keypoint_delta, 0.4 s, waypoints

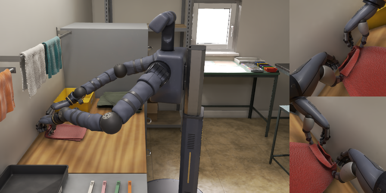R -525 692 1524, -33 93 -18, -81 -37 -45, 26, tips 15 26 125, 21 68 125, 4 68 125, -13 68 122, -28 70 109. L -521 693 1391, -32 93 19, 80 37 -47, 26, tips 15 -27 124, 21 -67 125, 4 -68 125, -13 -68 122, -27 -70 109. Base. Camera 731, 0 33 94, 100 -1 0

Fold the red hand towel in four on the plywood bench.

R511470499507503503493496496t500495500i500503500m500504500r500504500l500505500 L507467496518505497498502502t501506500i500495500m500495500r500495500l500495500 B500500500
